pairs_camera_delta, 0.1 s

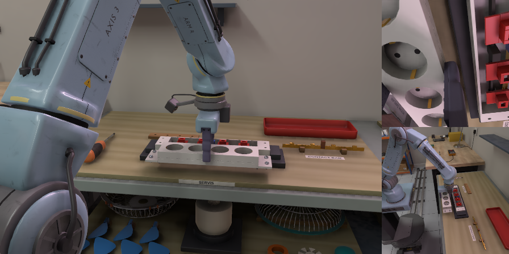R 43 41 822, 1 95 32, 16 -31 94, 57. Base. Camera 367, -1 -95 -32

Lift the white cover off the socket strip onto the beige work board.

position x=+0 y=+16 z=+2 rotation rx=-0.2 ry=+0.0 rz=+0.0 grip=-10 | base forward=+0 left=+0 turn_left=+0.0
